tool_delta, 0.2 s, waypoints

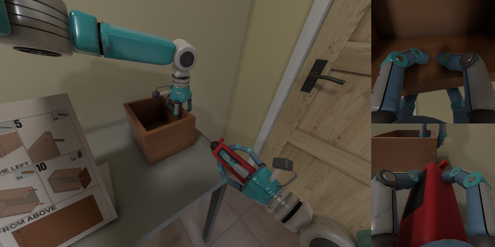R 113 279 239, -55 -2 83, 59 70 40, 35, tips 0 -25 122, 23 0 123, 0 23 123, -25 0 123. L -28 270 452, -9 98 16, -98 -12 19, 19, tips 0 15 122, 16 0 122, 0 -17 122, -17 0 122. Base. Head 22 35. Camera 371, 0 58 81, 100 0 0

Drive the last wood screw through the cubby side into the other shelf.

R501500501500500500485t500527485i462500474m500463474r538500475 L500500499500500500485t500474482i467500473m500536472r535500472 B500500500
